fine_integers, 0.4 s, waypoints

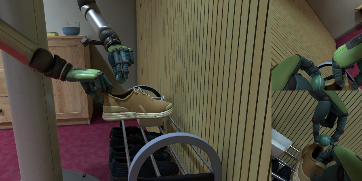R 295 -29 552, 41 13 -90, 86 28 43, 3, tips 15 39 123, 23 58 124, 6 56 126, -10 43 56, -22 42 51. L 338 13 622, 24 -38 -89, -51 74 -45, 31, tips 15 -26 125, 22 -71 128, 4 -73 132, -9 -33 67, -20 -33 62. Camera 536 -641 727, -21 95 -22, 98 21 -2
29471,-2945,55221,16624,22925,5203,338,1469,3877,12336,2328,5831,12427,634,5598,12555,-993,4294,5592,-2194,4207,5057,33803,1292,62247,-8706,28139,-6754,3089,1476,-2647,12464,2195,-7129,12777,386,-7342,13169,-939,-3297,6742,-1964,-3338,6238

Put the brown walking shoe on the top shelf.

29455,-2959,55342,16584,22866,5313,0,1952,6258,11250,2262,5088,12190,485,3874,11546,-1015,4255,5579,-2142,4165,5084,34162,-563,60367,-8856,28066,-6826,1576,1480,-3408,12300,2176,-6883,12733,440,-6762,13063,-927,-3227,6807,-1866,-3352,6202
